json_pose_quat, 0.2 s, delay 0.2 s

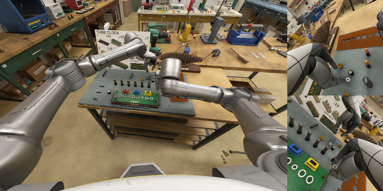R 565 -120 114, 1 1 -100, 100 -5 1, 0, tips 17 39 134, 18 63 135, 7 49 68, -11 47 60. L 725 -94 126, 0 0 -100, -45 89 0, 12, tips 15 -31 135, 17 -71 135, 7 -47 80, -11 -43 71. Base. Head -4 50. Camera 133 -6 554, 64 -5 -77, -7 -100 0
{"right": {"position": [0.565, -0.120, 0.114], "rotation": [0.000, 0.724, 0.690, 0.006], "gripper": 0.000, "thumb": [0.017, 0.039, 0.134], "index": [0.018, 0.063, 0.135], "middle": [0.007, 0.049, 0.068], "ring": [-0.011, 0.047, 0.060]}, "left": {"position": [0.725, -0.094, 0.126], "rotation": [0.001, -0.231, 0.973, 0.000], "gripper": 0.012, "thumb": [0.015, -0.031, 0.135], "index": [0.017, -0.071, 0.135], "middle": [0.007, -0.047, 0.080], "ring": [-0.011, -0.043, 0.071]}, "base": [0.000, 0.000, 0.000], "head": [-0.071, 0.868]}

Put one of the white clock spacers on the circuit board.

{"right": {"position": [0.552, -0.120, 0.100], "rotation": [0.002, 0.771, 0.637, 0.000], "thumb": [0.018, 0.054, 0.129], "index": [0.020, 0.047, 0.129]}, "left": {"position": [0.725, -0.094, 0.125], "thumb": [0.016, -0.030, 0.135]}}
